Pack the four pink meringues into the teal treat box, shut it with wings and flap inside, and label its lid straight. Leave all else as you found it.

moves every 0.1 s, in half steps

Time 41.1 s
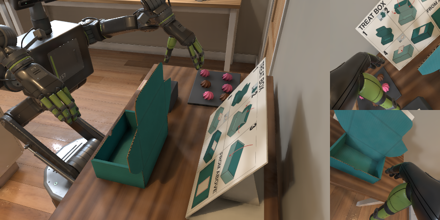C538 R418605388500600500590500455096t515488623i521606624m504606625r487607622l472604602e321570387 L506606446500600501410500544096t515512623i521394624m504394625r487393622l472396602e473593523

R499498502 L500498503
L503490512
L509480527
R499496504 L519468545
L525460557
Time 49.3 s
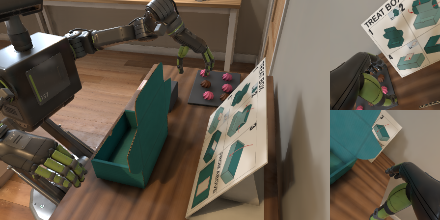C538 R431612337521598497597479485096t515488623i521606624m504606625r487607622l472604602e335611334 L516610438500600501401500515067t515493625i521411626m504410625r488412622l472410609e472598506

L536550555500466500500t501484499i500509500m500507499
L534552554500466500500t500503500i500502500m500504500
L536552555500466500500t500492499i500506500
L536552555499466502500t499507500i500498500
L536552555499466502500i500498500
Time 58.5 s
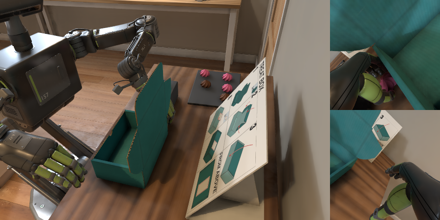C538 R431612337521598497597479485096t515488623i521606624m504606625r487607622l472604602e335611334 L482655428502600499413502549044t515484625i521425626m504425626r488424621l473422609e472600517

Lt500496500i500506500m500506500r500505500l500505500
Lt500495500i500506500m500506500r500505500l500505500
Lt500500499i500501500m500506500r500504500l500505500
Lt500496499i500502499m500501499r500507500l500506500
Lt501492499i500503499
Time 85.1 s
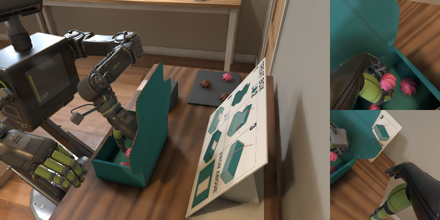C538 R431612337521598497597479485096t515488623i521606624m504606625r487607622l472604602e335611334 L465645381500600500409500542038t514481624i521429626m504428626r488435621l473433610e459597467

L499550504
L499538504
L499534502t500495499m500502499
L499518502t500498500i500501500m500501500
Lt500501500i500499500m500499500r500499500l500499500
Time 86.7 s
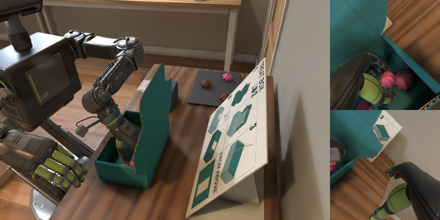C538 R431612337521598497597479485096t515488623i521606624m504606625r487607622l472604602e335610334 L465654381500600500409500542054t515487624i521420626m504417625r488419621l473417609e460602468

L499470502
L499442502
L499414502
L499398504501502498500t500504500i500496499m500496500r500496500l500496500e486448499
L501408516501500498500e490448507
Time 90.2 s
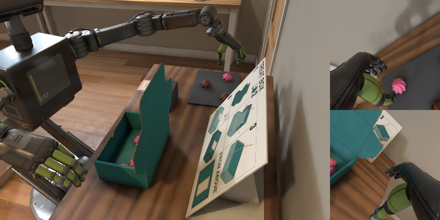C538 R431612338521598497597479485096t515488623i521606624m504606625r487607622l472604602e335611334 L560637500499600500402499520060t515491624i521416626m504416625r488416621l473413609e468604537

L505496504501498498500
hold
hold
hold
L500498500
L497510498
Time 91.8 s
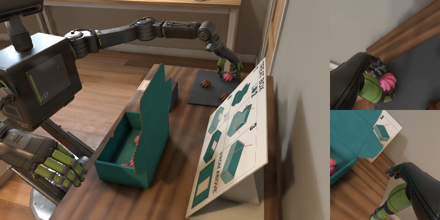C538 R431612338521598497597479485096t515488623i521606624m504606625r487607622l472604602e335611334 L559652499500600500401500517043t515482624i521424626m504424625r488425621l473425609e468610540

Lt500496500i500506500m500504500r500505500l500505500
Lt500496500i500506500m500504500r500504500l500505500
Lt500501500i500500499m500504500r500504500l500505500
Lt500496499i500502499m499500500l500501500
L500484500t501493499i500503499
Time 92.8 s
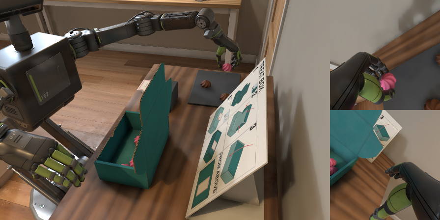C538 R431612338521598497597479485096t515488623i521606624m504606625r487607622l472604602e335611334 L555637496500600500402500519039t515480624i521428626m504426625r488433621l472431609e467604541

L423474449500516500500
L415486443500518500500
L412490440500518500500e485492526
L412492440499518502500e487490520
L411492442500518503500e493500512
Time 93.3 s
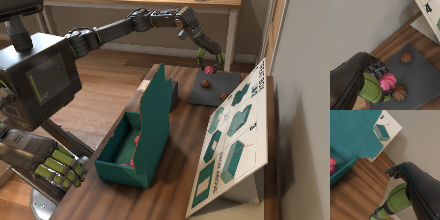C538 R431612338521598497597479485096t515488623i521606624m504606625r487607622l472604602e335611334 L533633481501600500406501534038t515481624i521428625m504426625r488433621l472431609e463602548

L412494440500520503500e499498502
L414494442499520502500
L414494442500518500500
L412490440500518500500
L412492440499518502500
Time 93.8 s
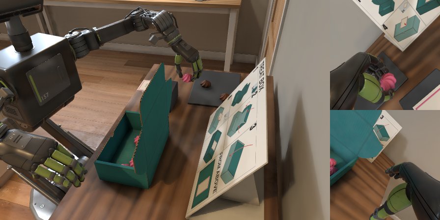C538 R431612338521598497597479485096t515488623i521606624m504606625r487607622l472604602e335611334 L509631465501600500414501550038t515481624i521428625m504426625r488433621l472431609e464602548

L414492442499518502500
L414494442500520503500m501502499e512484471
L415494440502520501500e513480467
L417494437500520500500
L424494432499520502500
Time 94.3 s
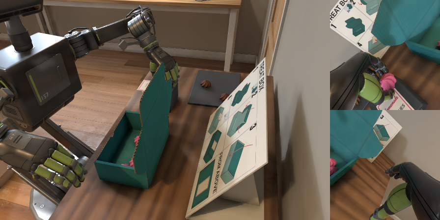C538 R431612338521598497597479485096t515488623i521606624m504606625r487607622l472604602e335611334 L486630448501600500424500565038t515481624i521428625m505427625r488433621l473431609e467598539

L433494423499522502500
L444498415500524500500
L458500407500524500500e516486417
L466500403499526502500
L470498404497526500500
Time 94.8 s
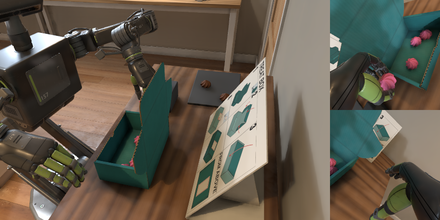C538 R431612337521598497597479485096t515488623i521606624m504606625r487607622l472604602e335611334 L471629424500600500441500581038t515481624i521428625m505427625r488433621l473431609e471595518

L472500405498526499500
L473498404498526499500
L476498416497522500500
L482500438497516500500e493500444
L488500466498510499500e494498468
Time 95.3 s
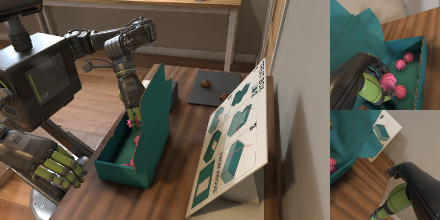C538 R431612337521598497597479485096t515488623i521606624m504606625r487607622l472604602e335611334 L465630400500600500459500591038t515481624i521428625m505427625r488433621l473431609e470596497

L494496488e497496485
hold
hold
Lt502494500
L500510503
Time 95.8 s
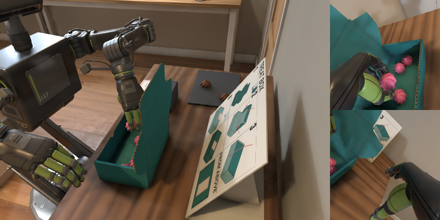C538 R431612337521598497597479485096t515488623i521606624m504606625r487607622l472604602e335611334 L464630398500600500461500592038t515481624i521428625m505427625r488433621l473431609e470595495

L502532504
L501556506
L502572507
L504572505
L502560504500502500500
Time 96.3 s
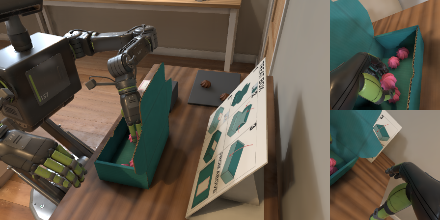C538 R431612337521598497597479485096t515488623i521606624m504606625r487607622l472604602e335611334 L465645399500600500461500592038t516481625i521428625m505427625r488433621l473431609e472604497

L500546503
L500538503500500500500t499494499e502516501
L500528503t500497500i500502500m500501500e500506500
Lt501500500i500500501m500501500e500502500
Lt501502500i500498500m500498500r500498500l500498500
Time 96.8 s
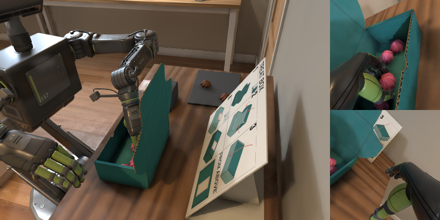C538 R431612337521598497597479485096t515488623i521606624m504606625r487607622l472604602e335611334 L465654399500600500461500592039t516481625i521428626m505427625r488433621l473431609e472608497

Lt500504500i500496500m500495500r500495500l500495500
Lt499507500i500492499m500492500r500488500l501489500
Lt499505500m500495500r500489500
Lt499502500i500496500r500492500l500493500
Ll499496500
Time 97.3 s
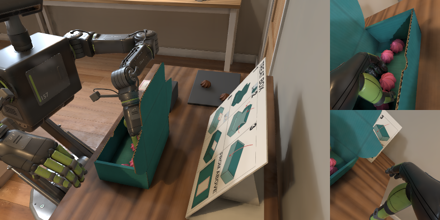C538 R431612337521598497597479485096t515488623i521606624m504606625r487607622l472604602e335611334 L465655399500600500461500592053t515488625i521420625m505420625r488421621l473420609e472608497

hold
Lm499500500
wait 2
L498476503
L498452503
L496430502
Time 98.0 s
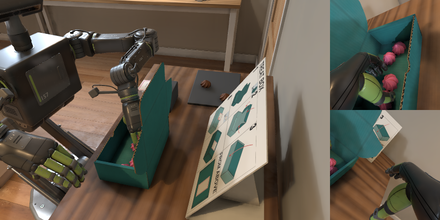C538 R431612337521598497597479485096t515488623i521606624m504606625r487607622l472604602e335611334 L465650399500600500461500592052t515487625i521420625m504420625r488420621l472417609e472605497

L496418502
L495414504
L492418507
L477440513
L465464519e494470505
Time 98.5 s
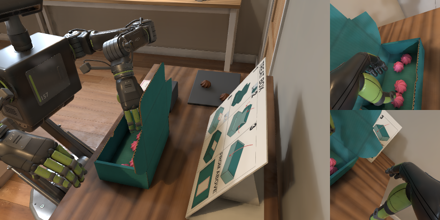C538 R431612337521598497597479485096t515488623i521606624m504606625r487607622l472604602e335611334 L462629400500600500461500592052t515487625i521420625m504420625r488420621l472417609e470596496

L461484521
L465494519
L480498513
L494498505
hold
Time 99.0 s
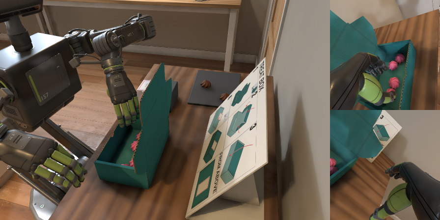C538 R431612337521598497597479485096t515488623i521606624m504606625r487607622l472604602e335611334 L456627403500600500461500592052t515487625i521420625m504420625r488420621l472417609e470593498

hold
B500499501
B496494507
B489484518
L494498501 B483472532
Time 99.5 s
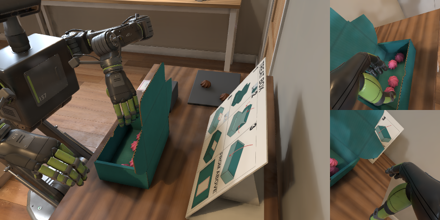C538 R432612338521598498597479489096t515488623i521606624m504606625r487607622l472604602e335611332 L454628405499600500458500591052t515487625i521420625m504420625r488420621l472417609e466593499

L490496500501500498500 B477462543
B473454551
B470449556
B470447558
B470449557
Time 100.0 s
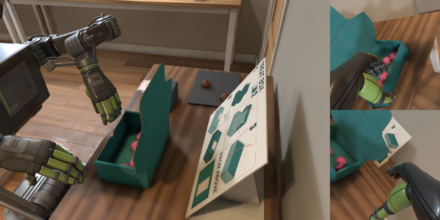C538 R431612336521598502597479508096t515488623i521606624m504606625r487607622l472604602e338611312 L439627406500600500440500580052t515487625i521420625m504420625r488420621l472417609e434593502

L502500501 B473453553
B477460545
B482470534
B488481522
hold
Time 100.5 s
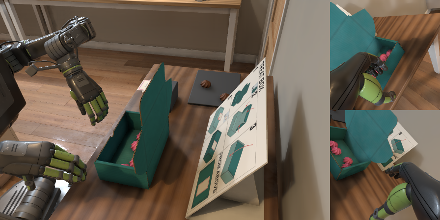C538 R431612336521598505595479521096t515488623i521606624m504606625r487607622l472604602e344611298 L430627406500600500430500572052t515487625i521420625m504420625r488420621l472417609e410593500

hold
hold
hold
hold
hold
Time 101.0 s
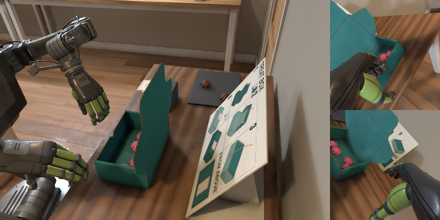C538 R432612336521598505595479521096t515488623i521606624m504606625r487607622l472604602e343611298 L430628406500600500430500572052t515487625i521420625m504420625r488420621l472417609e410593500

hold
hold
R505510514500492497500 L515494519495500496500t500506500i500494500m500493501r500493500l500494500
R510526523499484494500 L535490537490500490500t500518500i500482500m500482501r500484500l500485497
R516540535499478494500 L551486555485500486500t500524499i500478500m500476500r500476500l500481493
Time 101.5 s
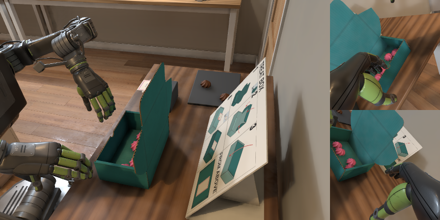C538 R434616339523597506593477529096t515488623i521606624m504606625r487607622l472604602e343612298 L436626411505600495431506572075t515498625i521408626m504408626r488409622l472407608e409594504

R522546544499474492500 L561484565482500481500t500519498m500481499
R524552548500470490500 L568484570480498480500i500493499l500492496
R522552547500468490500 L569484571482498481500i500497499r500496500
R522552544500470490500 L570484569482500481500e471530564
R521548541500472490500 L570484569480500480500r500499500e469530560
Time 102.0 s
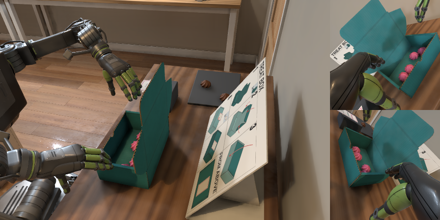C538 R441631351528595513579470553096t515488623i521606624m504606625r487607622l472604602e346617299 L456622428522595478434531568096t515512623i522395624m504394625r487393622l472396602e403603523

R516538535500478493500 L568484570479500481500e470532552
R510526523501486496500 L568484570479498481500e474528541
R503512512500492497500 L568486570482498481500
R499500504 L563486566482500481500
L551488552485500486500
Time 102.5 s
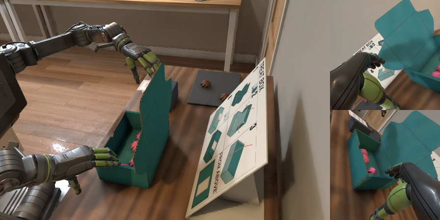C538 R443636356530594515572467561096t515488623i521606624m504606625r487607622l472604602e349621300 L475619446538584462441554560096t515512623i522395624m504394625r487393622l472396602e396611534

L535492537490498490500
L517494518495498494500
L504496505
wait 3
R499498502
L496498499
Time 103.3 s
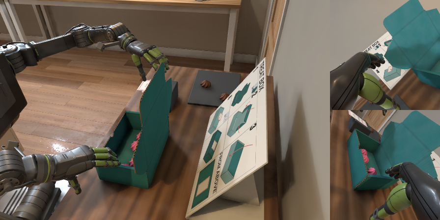C538 R443636356530594515572467561096t515488623i521606624m504606625r487607622l472604602e349621300 L479618449541582459442557558096t515512623i522395624m504394625r488393622l472396602e395613535

hold
hold
hold
R500510503 L523496493
R502524504 L550494481500502500500
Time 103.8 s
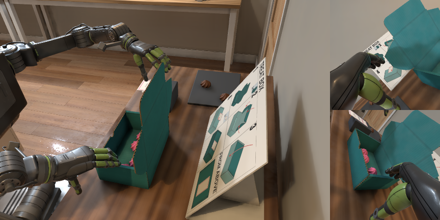C538 R443637356530594515572467561096t515488623i521606624m504606625r487607622l472604602e349621300 L482617447541582459442557558096t515512623i522395624m504394625r488393622l472396602e396613533

R500530503 L572492469
R497528500 L580494465
R494524498 L558506464
R493530500 L528522466e519504462
Rm500496502 L496534479e502508497
